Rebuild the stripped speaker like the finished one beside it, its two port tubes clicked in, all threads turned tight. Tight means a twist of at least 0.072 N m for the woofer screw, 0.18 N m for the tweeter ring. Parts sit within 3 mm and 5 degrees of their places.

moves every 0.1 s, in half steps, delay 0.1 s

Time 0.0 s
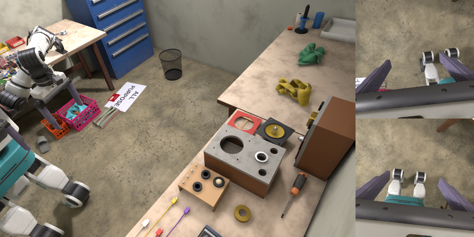C546 R347640346500600500465500406128e295587293 L369650410500600500465500406128e340596478

hold
R500494500 L500494500
R500482500e500482500 L500482500e500482500
R500466500e500464500 L500466500e500464500
R500454500e501456502 L500454500e500456500
R500450500e501458502 L500450500e499456498
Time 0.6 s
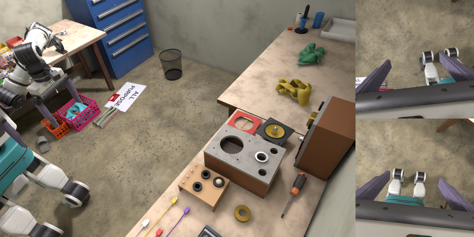C546 R347634346500600500465500406128e295583293 L369644410500600500465500406128e340592478

R500454500e501458502 L500454500e499458498
R500460500e500460500 L500460500e500460500
R500464500e500460500 L500464500e500462500
R500472500e501464496 L500474500e501464502
Re501478496 L500488500e501478504
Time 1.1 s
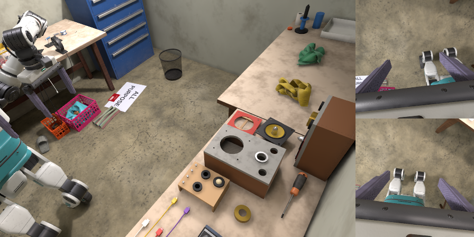C546 R347622346500600500465500406128e295571293 L369632410500600500465500406128e340580477

hold
hold
hold
hold
hold
B502500504
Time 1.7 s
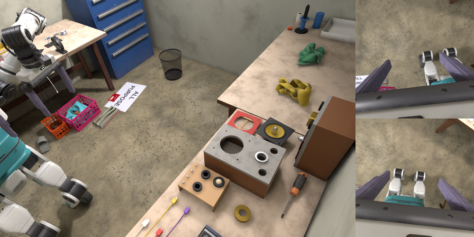C546 R347622346500600500465500406128e295568293 L369632410500600500465500406128e340578478

B506500510
B511500517
B515500524
R501500502 L501500502 B519501531
B523501537
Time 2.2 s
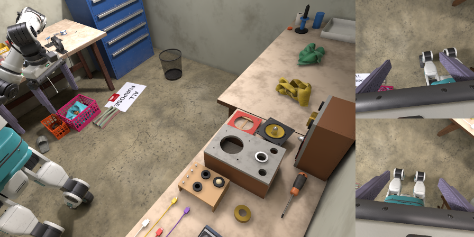C546 R354622350500600500471500404128e304568293 L372631414500600500471500404128e340578480

B527501543
R502500499 B530501549
B533502554
B537502559
B540502564
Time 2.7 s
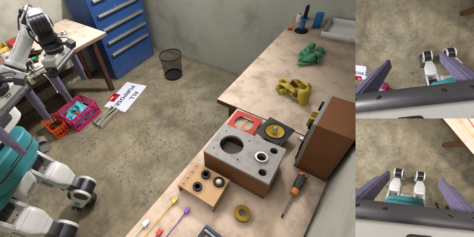C546 R375621363500600500490500401128e334568298 L381631430500600500489500401128e337578488

B542503568
R501500502 B544503572
L499500502 B546503575
B547503578
B548504579
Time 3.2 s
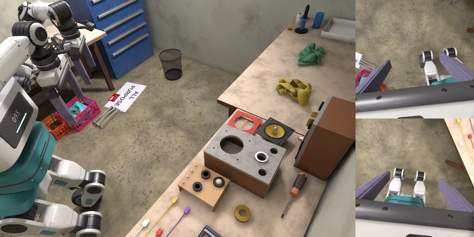C546 R400622390500600500517500402128e378568316 L388631456500600500517500401128e329578499

B549504581
B550504582
B551504582
B550504581
B549503580
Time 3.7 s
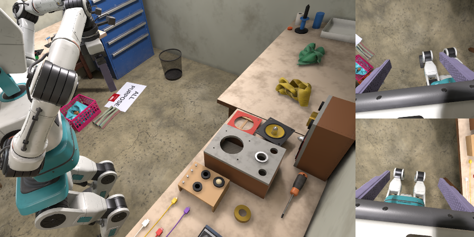C546 R419622428500600500547500412128e421568350 L386631487500600500547500412128e317578509

L498500501 B548503578
B547503576
B545503573
B543503570
B541503567
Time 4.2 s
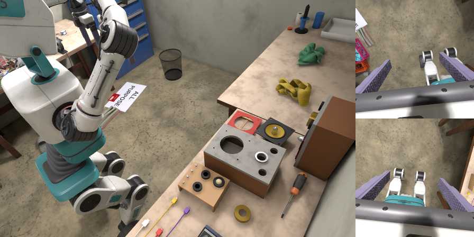C546 R425622467500600500571500430128e451568394 L377632513500600500571500430128e304578515

B538503562
L500500500 B535502557
B532501552
B528501546
L502500499 B524501540
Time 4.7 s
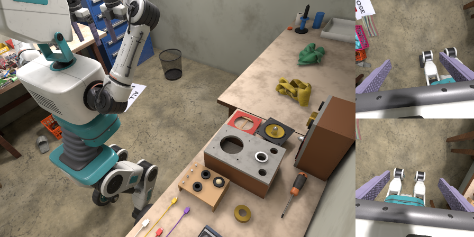C546 R422622497500600500585500447128e463568433 L364631531500600500585500447128e292578516

R499500498 B521501534
B517500527
B513500520
B508500514
R501498498 B504500507
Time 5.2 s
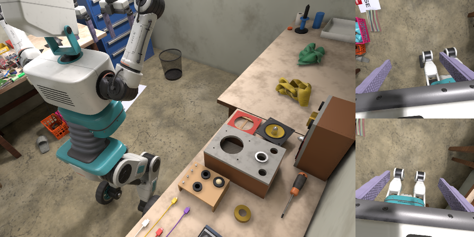C546 R418622511500600500590500457128e467568454 L357632539500600500590500457128e287578516

B501500500
L502500499 B502500493
L502500499 B505500487
R501502502 B508500481
B510500476
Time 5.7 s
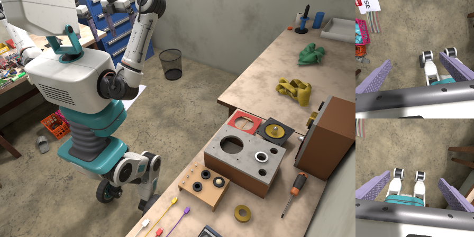C546 R421621511500600500589500455128e468568455 L360631541500600500589500455128e288578519

B512500470
B514499464
L502500501 B517499458
R502500499 B519499452
B520499447
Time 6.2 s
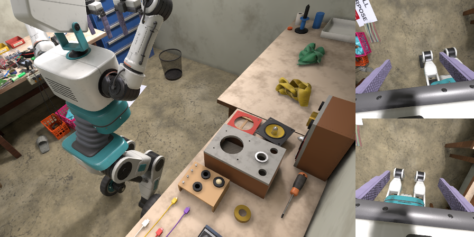C546 R435622511500600500582500443128e474568449 L379631548500600500582500443128e304578535

B522499443
B524499439
B525499435
R502500499 L502500499 B527498431
B528498428
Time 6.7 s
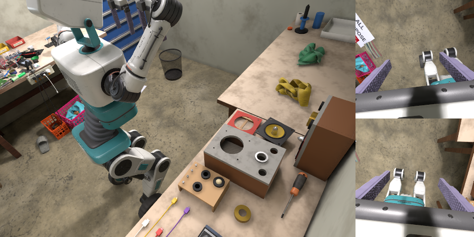C546 R459622505500600500567500426128e482568436 L414632555500600500567500426128e336578559

B529498425
B530498423
B531498421
B531497419
B532497418
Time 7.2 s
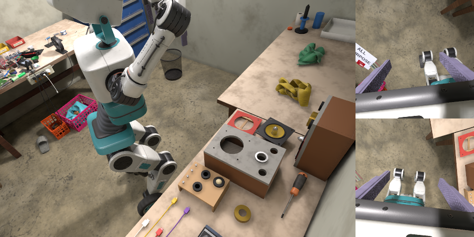C546 R487621490500600500542500409128e488568418 L458631551500600500542500409128e385577577

B532498417
B532498417
B532497418
B532497419
B531498420
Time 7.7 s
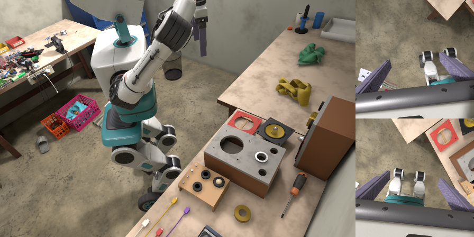C546 R510621465500600500511500401128e488568396 L502631532500600500511500401128e441577581

B530498421
B529498423
B528498426
B527498430
B526498433
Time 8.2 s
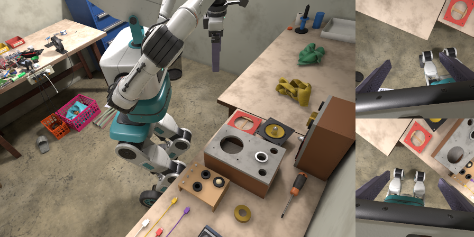C546 R523621436500600500481500402128e482568377 L536631503500600500481500402128e492577567

B525499437
B523499441
B521499445
B519499450
B518499455
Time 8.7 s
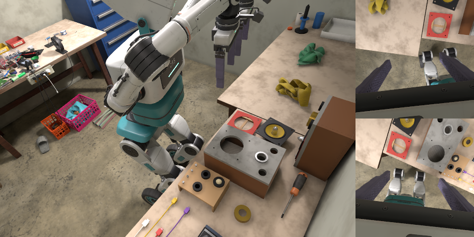C546 R527621412500600500459500409128e473568364 L555631474500600500458500409128e529577546

B516499461
L501500502 B513500466
R501500502 B510500472
B508500478
B506500484
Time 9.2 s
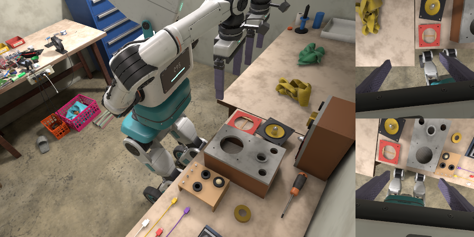C546 R527621398500600500447500415128e467568357 L563631456500600500447500415128e548578529

L501500502 B504500490
L499500502
hold
hold
hold
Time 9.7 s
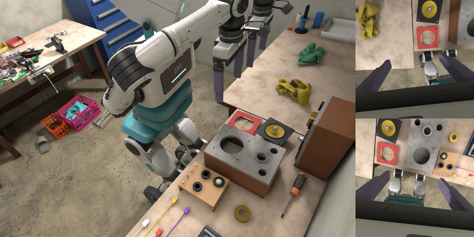C546 R527621396500600500445500417128e465568356 L564631452500600500445500417128e552578525

hold
R491498490 L493488498500492500500
R479494475 L483480492500482500500
R459494453 L457500476500470500500
R441496435e437510450 L437532465500456500460e501490479
R432500421e423514444 L437570467500446500460e519508478
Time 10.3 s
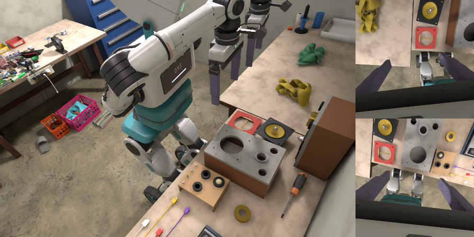C546 R522621390500600500445500417128e460569351 L559630450500600500456500410128e550575523

R426502414e419524443 L450602474500440500460e524514479
R425504412e418532447 L464618482498436501500e517510479
R425508412e419538453 L474622486498436501460e514506476
R423514413e418544457 L481624491499438502460e527520468
R426522414e419550461 L488626493499438502460e538534463
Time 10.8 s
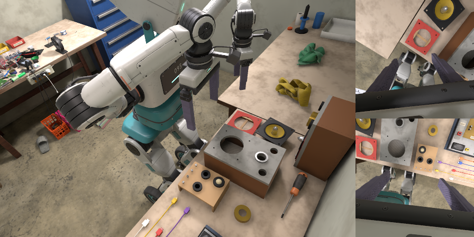C546 R502622367501600500445501417128e437577335 L546657443501600500512500401088e555576516

R429534417e425558466 L493626496500436500460e546548461
R432546423e428564471 L493622498500436500466e550568462
R446560438e439562479 L495616497498442499500e550580468
R461568454 L498604499498448499500e541578475
R479558475 L498576501498460501500e527562485
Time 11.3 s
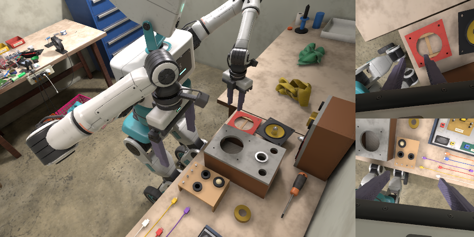C546 R483633345501600501445501417128e416594327 L544692442500600501565501424048e567592505

R492540492 L500544500500476500500e514536492
R499518498 L502520499499488498500e507518496
R500504500 Le502504499
hold
hold
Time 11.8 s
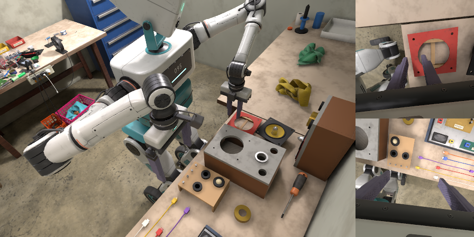C546 R480642342500600500445500417128e411600325 L544704442500600500580500440035e571602502

hold
hold
L500512500
L500526500e509526496
L500530500e510538499
L500528500e508532500
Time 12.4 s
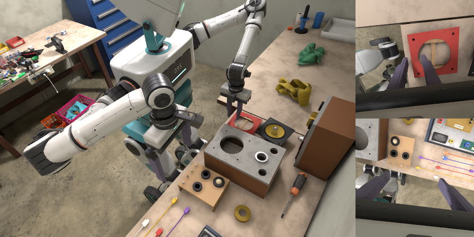C546 R480642342500600500445500417128e411599325 L544707442500600500580500440035e572604502

L500516500
hold
hold
L500500500500500500475
hold
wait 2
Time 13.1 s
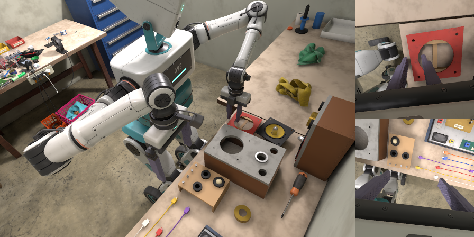C546 R480642342500600500445500417128e411599325 L544710442500600500580500440035e573608502

hold
hold
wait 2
L500484500
L500464500
L499432498
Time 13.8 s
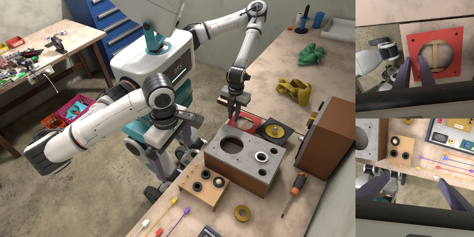C546 R480642342500600500445500417128e411600325 L544709442500600500580500440021e573607502

L498406494
L491394480e481444505
L479396460e481440474
L467416430e485448434
L457440408e485460403
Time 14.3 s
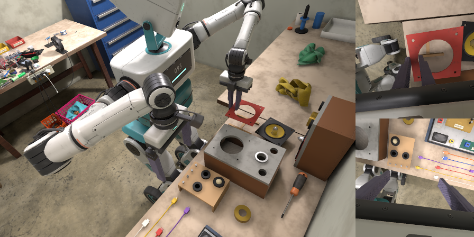C546 R480642342500600500445500417128e411599325 L542684437500600500580500440021e569595504

L450466395e480474385
L448486390e473486383
L448496388e468496384
L450502389e463504392
L456510404e463512408
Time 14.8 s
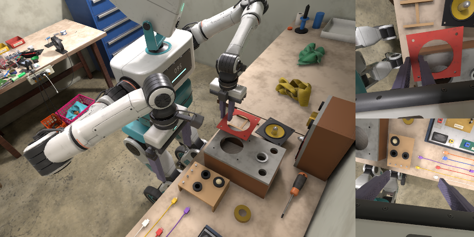C546 R480642342500600500445500417128e411599325 L528675409500600501580501440021e562588472

L466518424e469516430
L481524453
L495528481
L501520496
hold
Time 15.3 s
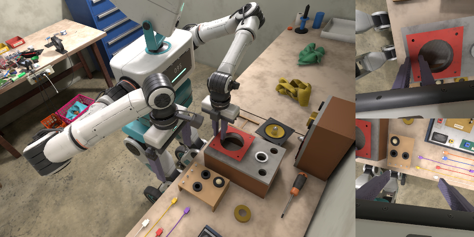C546 R480642342500600500445500417128e411599325 L520680392500600501580500440021e555592455

hold
hold
L501506502
L498510501
L500512500
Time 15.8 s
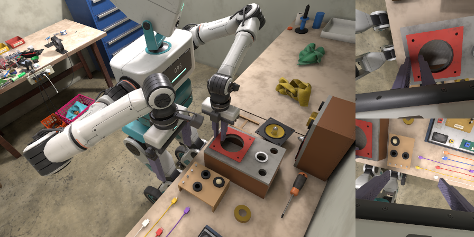C546 R480642342500600500445500417128e411599325 L520682392500600500580500440021e555593455

L500512500
hold
L500502500
hold
hold
L500502500500500500510
L500502500500500500509
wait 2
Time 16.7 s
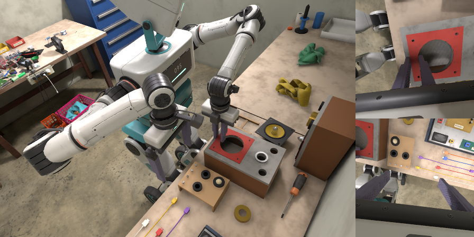C546 R480642342500600500445500417128e411599325 L520683392500600500580500440021e555593454

hold
hold
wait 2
L502486501
L511472503
L544470511
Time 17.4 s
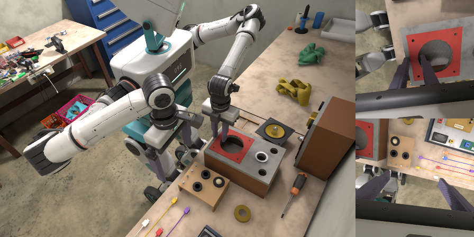C546 R480642342500600500445500417128e411599325 L520681392500600500580500440030e555593455

L580476522500500500505
L606484532
L617494535500502500500
L621500536
L623506534e525516555
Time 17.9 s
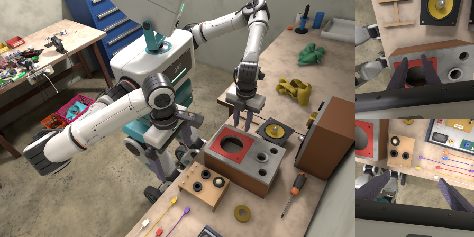C546 R480642342500600500445500417128e411599325 L546677399500600500580500439035e564594469

L621512534e520518546
L618518533e519524541
L608536532500502500500e518530528
L590550528e515534519
L556548516e510528508
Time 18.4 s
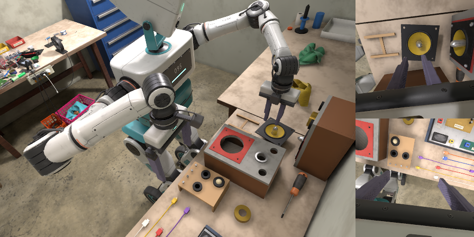C546 R480642342500600500445500417128e411599325 L578683409499600500579501439035e570601482

L524538506e506520500
L506520500e503512497
hold
L499498498499500498500
hold
